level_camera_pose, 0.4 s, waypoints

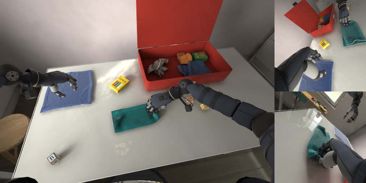R 94 652 336, -17 98 -4, -96 -18 -19, 6, tips 16 41 120, 21 61 124, 4 63 124, -12 62 121, -28 64 109. L -322 499 364, 5 100 5, -72 7 -69, 40, tips 15 -19 124, 21 -74 126, 4 -74 125, -13 -75 122, -28 -76 109. Base. Head 0 54. Camera 667, 0 81 59, 100 0 0
R523663334483598496404482481006t500500500i500500500m500500500r500500500l500500500 L419625341505600505428507431040t500500500i500500500m500500500r500500500l500500500 B500500500 E500500

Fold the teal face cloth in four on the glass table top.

R525664334483599496403483481000t501509497i500491498m500495499r500496500l500497500 Li500499500 E499500
